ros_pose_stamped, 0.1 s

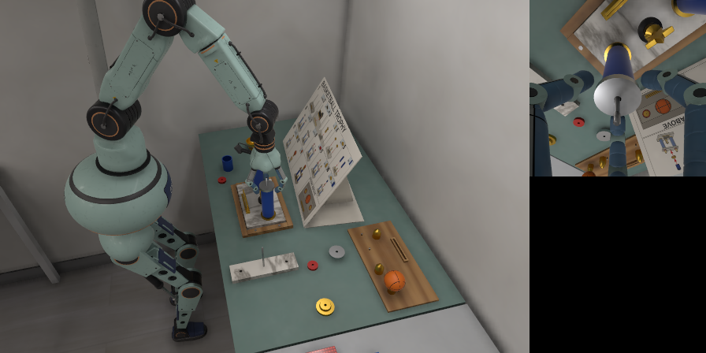R 384 -173 161, 0 0 -100, 94 35 0, 55, tips 0 -35 146, 31 17 147, -31 18 146. Base. Camera 213 -1072 1010, 14 74 -66, 97 -22 -4
pose: {position: {x: 0.3843, y: -0.1734, z: 0.1606}, orientation: {x: -0.570, y: -0.822, z: 0.000, w: 0.001}}
gripper: {position: 0.0548}
thumb: {thumb_x: 0.0000, thumb_y: -0.0355, thumb_z: 0.1463}
index: {index_x: 0.0306, index_y: 0.0174, index_z: 0.1466}
middle: {middle_x: -0.0307, middle_y: 0.0178, middle_z: 0.1464}
base: {forward: 0.0000, left: 0.0000, turn_left: 0.000}

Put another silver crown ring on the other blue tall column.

pose: {position: {x: 0.3843, y: -0.1734, z: 0.1706}, orientation: {x: -0.570, y: -0.821, z: 0.000, w: 0.001}}
gripper: {position: 0.0594}
thumb: {thumb_x: 0.0000, thumb_y: -0.0378, thumb_z: 0.1462}
index: {index_x: 0.0328, index_y: 0.0185, index_z: 0.1466}
middle: {middle_x: -0.0324, middle_y: 0.0190, middle_z: 0.1463}
